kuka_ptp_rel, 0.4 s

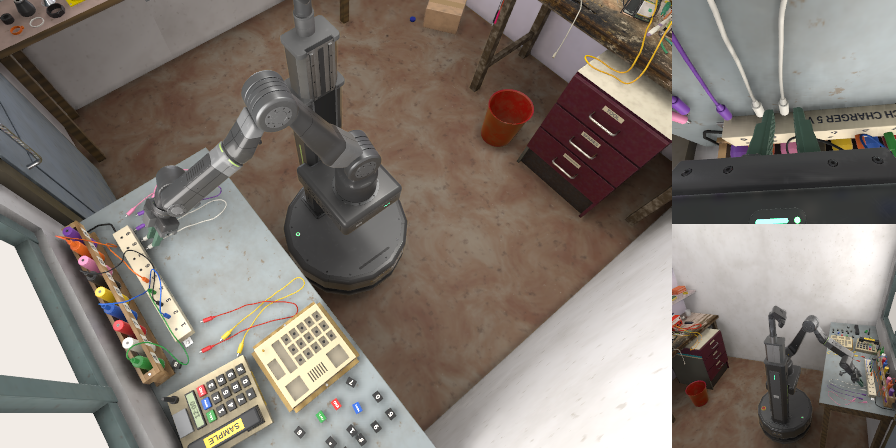R joints 100 38 79 14 26 159, -89 -637 32, 0 -61 -79, 100 1 0, 21. Torso joints 282. Base. Camera 617 -469 1155, -34 23 -91, 60 80 -2

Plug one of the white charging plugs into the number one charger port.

PTP_REL {A1 -0.13, A2 1.79, A3 -0.76, A4 0.37, A5 -1.05, A6 -0.35}
